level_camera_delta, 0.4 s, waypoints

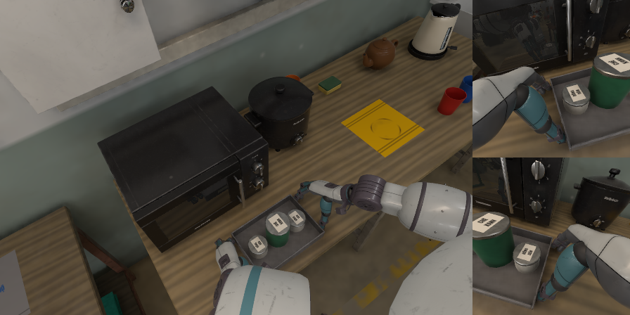R 173 990 493, -30 94 -17, -50 0 87, 112, tips 21 -8 153, 30 124 155, 6 124 154. L -70 995 331, 27 94 22, 60 1 -80, 112, tips 22 8 153, 30 -124 155, 6 -124 154. Camera 1021, -7 80 60, 100 9 0

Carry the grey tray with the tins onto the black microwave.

R487500492501500501501t500500500i500501500m500500500 L513501509500500500499t500500500i500500500m500501500
